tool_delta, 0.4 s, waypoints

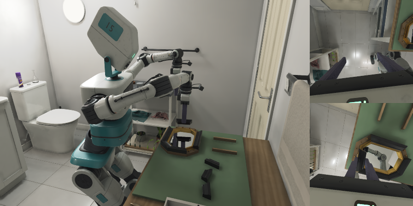R 165 542 1132, -2 100 -1, -16 -1 -99, 29. L 147 460 1431, 0 100 0, -13 0 -99, 124. Base. Camera 642, 0 36 93, 100 1 0

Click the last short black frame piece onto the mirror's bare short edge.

R514472520501502516472 L500500500500499499500 B500500500
